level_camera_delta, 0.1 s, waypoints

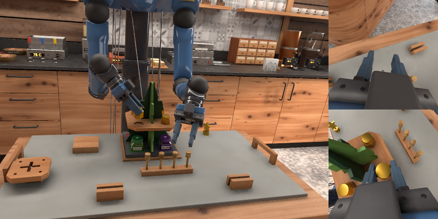R -72 334 900, 68 73 -5, -6 -1 -100, 33. L 86 355 708, -23 62 -75, -95 0 30, 42. Base. Camera 541, 3 34 94, 100 -8 0

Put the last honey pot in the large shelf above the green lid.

R499517507501498500467 L500500499501499500500 B500500500
